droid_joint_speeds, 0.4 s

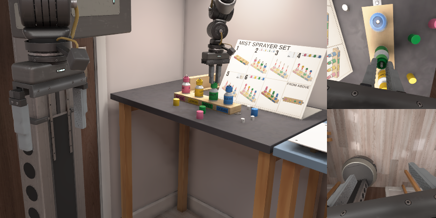R joints -48 125 24 114 -54 9 139, 432 -463 231, 0 0 -100, 0 -100 0, 110. L joints 101 20 128 118 48 -9 105, 298 538 117, 0 -1 -100, -56 -83 0, 20. Torso joints 880. Base. Camera 880 -860 447, -49 82 -29, 86 51 1

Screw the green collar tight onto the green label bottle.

[-0.01, 0.01, 0.00, 0.00, 0.00, 0.00, 0.01, 0.00, -0.10, -0.06, -0.05, -0.02, 0.11, -0.05, -1.06, 1.00, 0.000, 0.000, 0.000, 0.000]
